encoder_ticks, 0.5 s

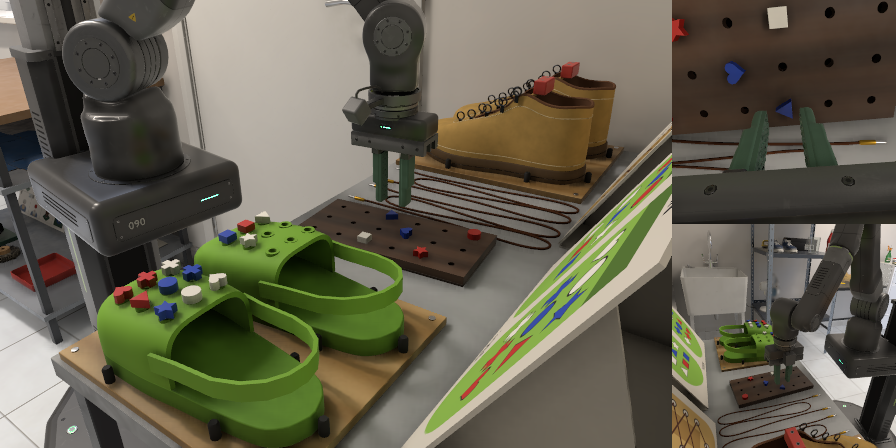R joints -35 42 100 0 38 -68, 453 195 44, 0 0 -100, -98 -22 0, 27. Torso joints 418. Camera 926 -365 365, -65 61 -45, 70 72 -4
1653,2524,3183,2053,2484,1270,27,418

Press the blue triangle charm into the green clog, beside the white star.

1653,2559,3186,2054,2447,1269,27,418
